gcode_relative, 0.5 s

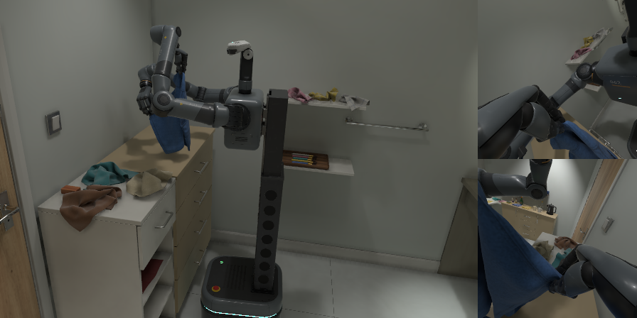R 531 -64 1199, -35 12 -93, 22 98 4, 0, tips 17 38 125, 24 53 125, 6 53 127, -13 48 121. L 368 -54 1418, -6 -12 -99, 43 89 -14, 0, tips 15 -40 124, 24 -50 125, 6 -52 125, -13 -48 121. Base. Camera -64 1776 1735, 7 -92 -38, -99 -9 5

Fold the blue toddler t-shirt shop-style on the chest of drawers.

T1 G91 G1 X42.2 Y20.8 Z23.0 A0.6 B-8.8 C0.6 S0.0
T2 G91 G1 X15.4 Y25.0 Z-1.4 A-0.1 B0.1 C3.9 S0.0
